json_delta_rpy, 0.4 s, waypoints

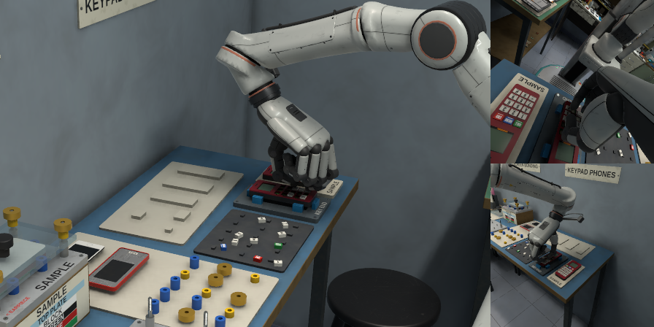R 582 -100 37, 1 0 -100, -100 1 -1, 2, tips 25 49 155, 26 84 158, 9 61 104, -14 57 93, -30 56 84. Base. Camera 41 1292 705, 40 -83 -38, -89 -45 5

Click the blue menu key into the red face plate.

{"arm": {"position": {"x": 1.0, "y": 4.8, "z": 3.4}, "rotation": {"roll": 0.0, "pitch": 0.0, "yaw": 0.8}, "thumb": {"thumb_x": 0.0, "thumb_y": 0.0, "thumb_z": -0.2}, "index": {"index_x": 0.2, "index_y": 0.2, "index_z": -0.1}, "middle": {"middle_x": 0.1, "middle_y": 0.4, "middle_z": 0.2}, "ring": {"ring_x": -0.1, "ring_y": -0.1, "ring_z": 0.2}, "little": {"little_x": 0.4, "little_y": -0.1, "little_z": -0.1}}, "base": {"forward": 0.1, "left": 0.3, "turn_left": 0.0}}
